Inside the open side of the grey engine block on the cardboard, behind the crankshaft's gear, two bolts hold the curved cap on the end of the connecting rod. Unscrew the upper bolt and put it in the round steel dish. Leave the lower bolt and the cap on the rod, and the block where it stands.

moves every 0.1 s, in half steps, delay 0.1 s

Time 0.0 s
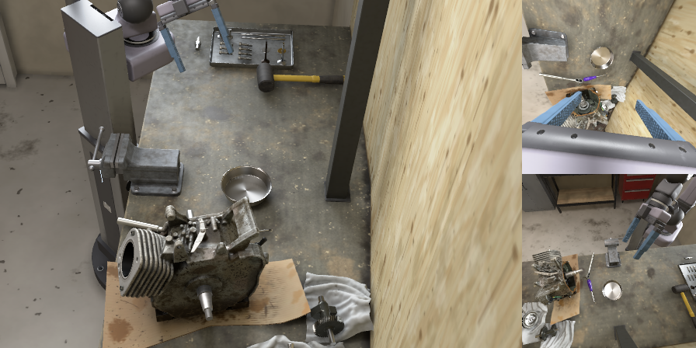C546 R471771607540578452591459508128e405715708

hold
R500504500
R500514500e500514500
R500526500e500528500
R500538500e500540500
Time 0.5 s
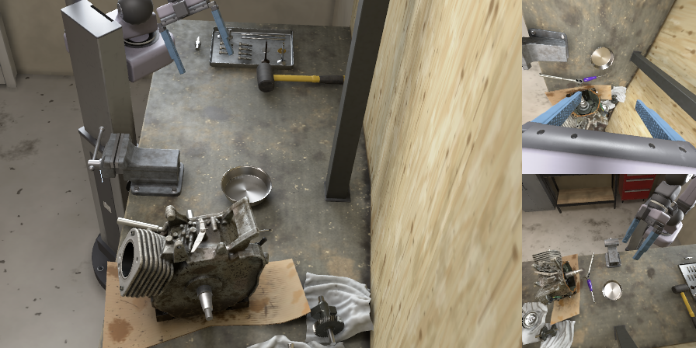C546 R471773607540578452591459508128e405715708

R500548500e500542500
R500552500e500542500
R500546500e500542500
R500544500e500542500
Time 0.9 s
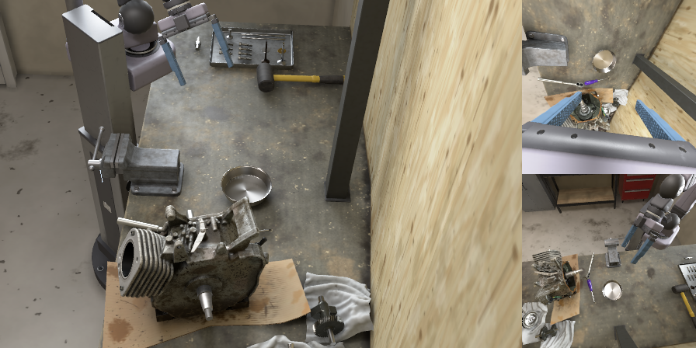C546 R471784607540578452591459508128e405724708

R500544500e500542500
R500542500e500542500
R500540500e500542500
R500540500e500542500
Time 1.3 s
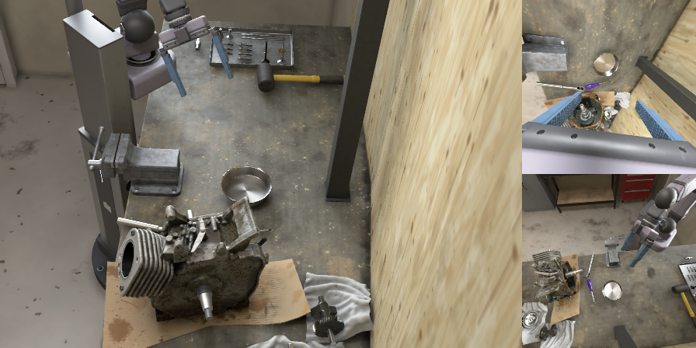C546 R471793607540578452591459508128e405733708

R500538500e500542500
R500542500e500542500
R500542500e500542500
R500542500e500542500
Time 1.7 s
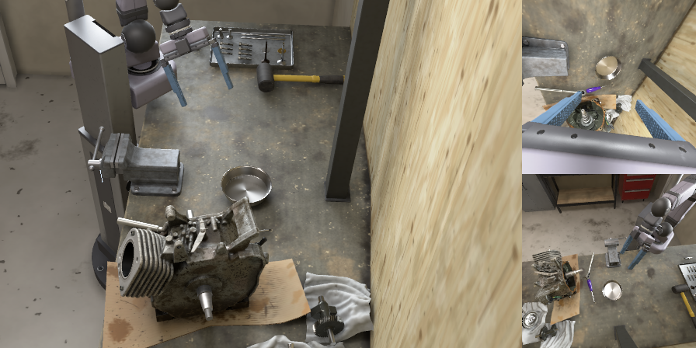C546 R471802607540578452591459508128e405742708

R500536500e500542500
R500526500e500540500
R500512500e500524500
hold
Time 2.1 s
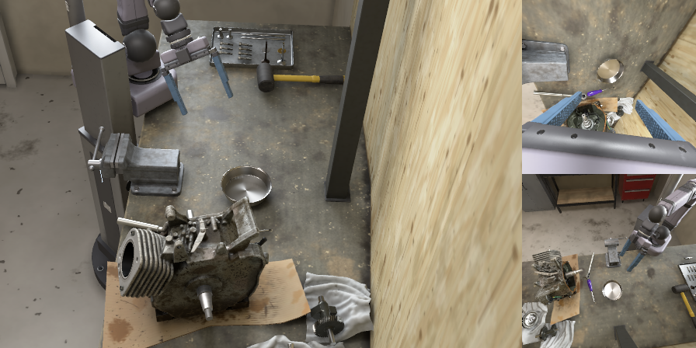C546 R471809607540578452591459508128e405751708

hold
hold
hold
R503504496501506496460
R506508487505516489460
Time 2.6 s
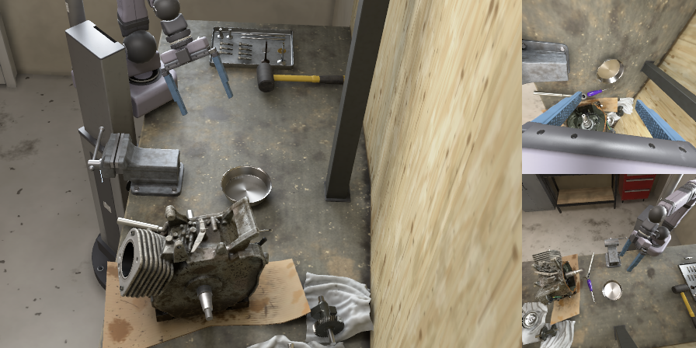C546 R471808607540578452591459508128e405752708

R509510477509526479460
R512512468512536470460
R515516460515548460460
R518520453516558453467
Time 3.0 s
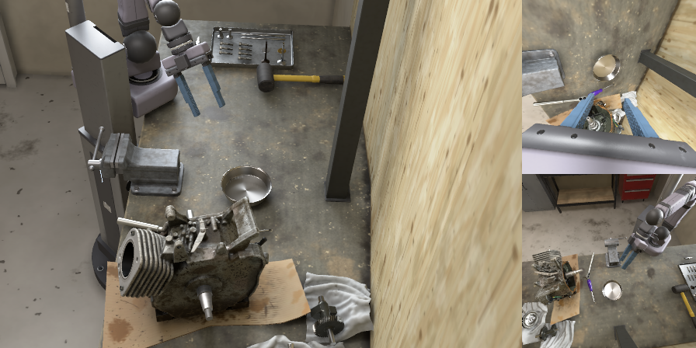C546 R473810602542575449583446489055e407752705

R519522447519562447500
R519524445521562445500
R516526441523562443500
R517526443522562439500
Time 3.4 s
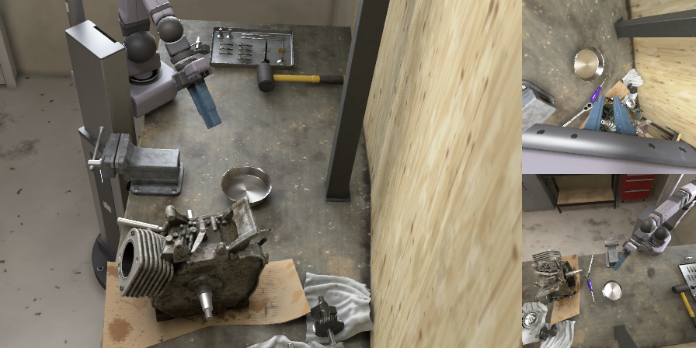C546 R477815591544566440545425451022e410751700

R515524444522562437500
R513524446520558439500
R510522454517548447500
R507516465513538458500
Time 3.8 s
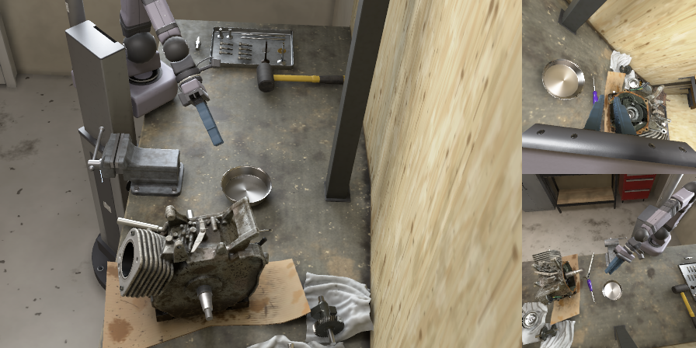C546 R480820579543556430482429432022e415751691

R508514469511532462500
R509516464512536456500
R510520454512544442500
R509524448513550432500
